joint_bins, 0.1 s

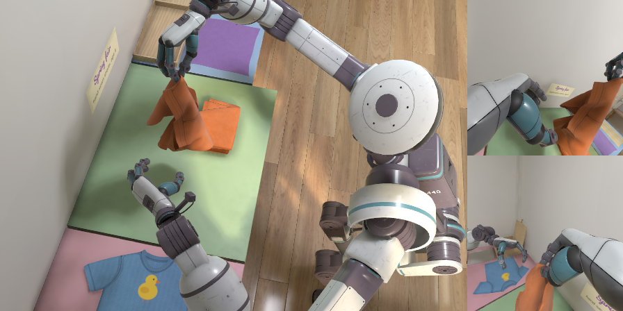R joints 126 35 -45 94 95 -78 28, 743 -24 1276, -8 48 -87, 76 60 26, 0, tips 22 54 150, 31 70 154, 6 68 152. L joints 94 63 -35 110 101 -51 52, 740 196 1119, -4 -87 -50, -99 9 -8, 77, tips 21 -9 153, 30 -107 155, 5 -107 155. Torso joints 285. Base. Camera 481 874 2389, 5 -52 -85, -98 -19 6

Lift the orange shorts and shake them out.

127 125 130 122 136 125 117 0 128 128 128 128 128 128 128 128 128 127 129 128 129 128 129 128 166 128 128 128 128 128 128 128 128 128 128 128 128 128
